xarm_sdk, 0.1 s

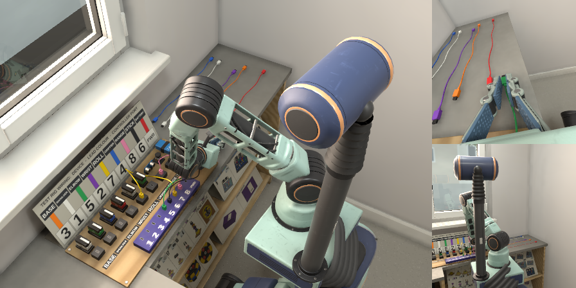R 403 -137 21, 16 -85 -50, -98 -19 0, 11. Base. Camera -216 727 1187, 40 -54 -74, -81 -59 0
arm.set_servo_cartesian([403.0, -137.5, 20.9, -179.9, -59.9, -79.2])
arm.set_gripper_position(66)
base.move(0.0, 0.0, 0.0)

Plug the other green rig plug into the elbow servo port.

arm.set_servo_cartesian([403.0, -137.5, 25.9, -178.1, -59.4, -81.2])
arm.set_gripper_position(0)
base.move(0.0, -0.1, 0.0)
